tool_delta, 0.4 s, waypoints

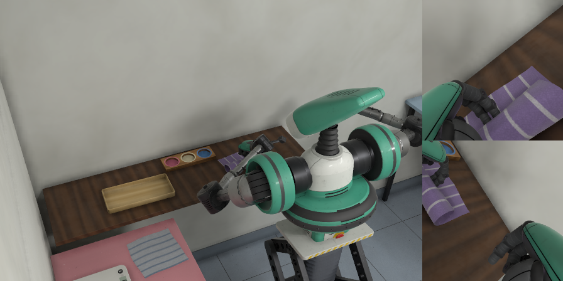R 410 1264 1720, 0 100 1, -81 -1 58, 18, tips 15 24 125, 15 70 126, 7 43 74, -10 40 66, -21 39 60. L 177 1366 1655, -6 99 11, 41 13 -90, 38, tips 15 -19 124, 24 -72 125, 6 -71 125, -9 -40 61, -21 -40 55. Base. Camera 1403, 0 61 80, 100 0 0

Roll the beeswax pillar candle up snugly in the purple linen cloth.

R500500500500500500499t500500499i500500500m500500500r500500500l501500499 L500497505439500500485t502477495i498515497m500513496r500499496l500499497 B500500500
